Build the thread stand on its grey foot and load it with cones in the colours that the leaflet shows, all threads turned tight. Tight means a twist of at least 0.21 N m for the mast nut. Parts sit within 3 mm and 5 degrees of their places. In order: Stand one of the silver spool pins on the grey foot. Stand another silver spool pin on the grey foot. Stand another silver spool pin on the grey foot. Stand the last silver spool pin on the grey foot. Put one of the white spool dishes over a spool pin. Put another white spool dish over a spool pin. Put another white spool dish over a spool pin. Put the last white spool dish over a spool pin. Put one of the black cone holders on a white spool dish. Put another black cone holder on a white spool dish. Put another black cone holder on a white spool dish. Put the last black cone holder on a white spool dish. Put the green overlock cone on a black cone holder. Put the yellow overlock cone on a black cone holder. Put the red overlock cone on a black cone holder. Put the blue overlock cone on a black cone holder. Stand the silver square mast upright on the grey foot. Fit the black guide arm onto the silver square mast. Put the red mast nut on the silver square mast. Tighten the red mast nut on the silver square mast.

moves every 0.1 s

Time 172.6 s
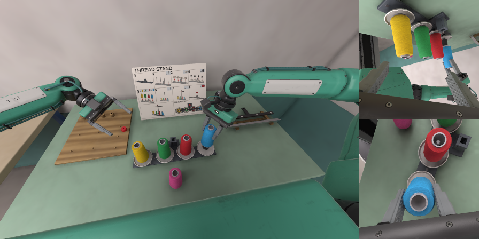C547 R529603324477595479436502577046e631541315 L441591329579551465554470578100e347556269

R501527499
R501518499
hold
R500501499
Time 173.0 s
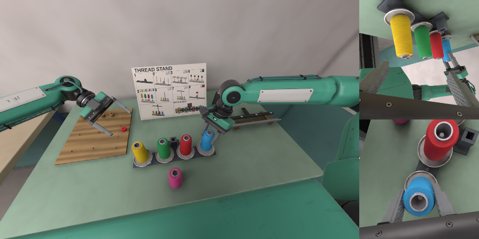C547 R529610324477595480436501577046e631545316 L441591329579551465554470578100e347556269

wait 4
R501500499
hold
hold
R500499500
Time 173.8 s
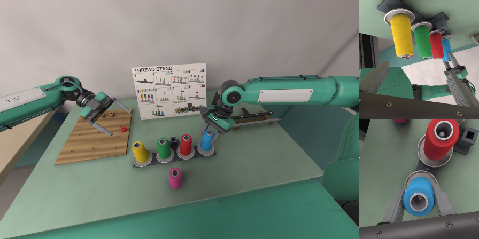C547 R529610324477595480436501577046e631545316 L441591329579551465554470578100e347556269

hold
hold
R501500499
R501502500
